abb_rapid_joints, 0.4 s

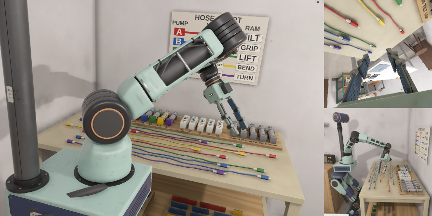R joints -124 -55 -117 93 -82 94 -32, 483 -318 934, -22 -60 -77, 85 -50 15, 50. Torso joints 296. Camera -521 -281 1295, 92 24 -31, 28 -96 7
MoveAbsJ [-123.6,-54.8,-116.5,92.5,-82.2,94.3,-31.9], vmax, fine, tool0;
g_MoveTo 50.3;
Set_torso [296.5];

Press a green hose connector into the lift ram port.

MoveAbsJ [-140.1,-64.2,-126.7,81.1,-97.4,94.3,-47.5], vmax, fine, tool0;
